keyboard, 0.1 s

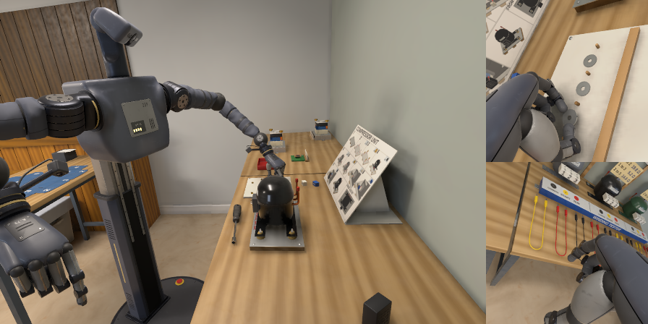R -319 307 341, 0 100 0, 88 0 -48, 55, tips 15 -1 124, 15 94 125, 6 43 74, -10 40 66, -21 39 59. L 118 526 1216, 0 100 0, -63 0 78, 8, tips 17 -30 106, 18 -63 108, 6 -44 65, -10 -42 58, -22 -41 52. Base. Camera 538, -3 32 95, 100 8 0

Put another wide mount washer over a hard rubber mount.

L> r6 x2 index 0 -1 0 middle 0 0 1 ring 0 0 1 little 0 1 1
